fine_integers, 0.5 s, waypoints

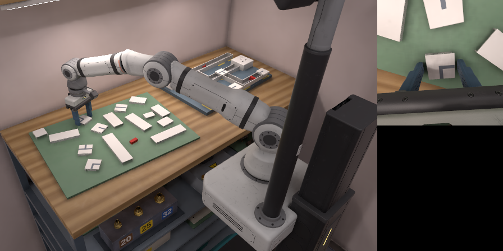R 735 317 904, -1 0 -100, -35 94 0, 60. Base. Camera -367 762 1744, 58 -54 -61, -66 -75 4
73491,31739,90369,5619,-30838,39,6020,0,0,0

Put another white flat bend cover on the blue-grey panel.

73465,31735,90795,5551,-30846,39,3820,0,1,0
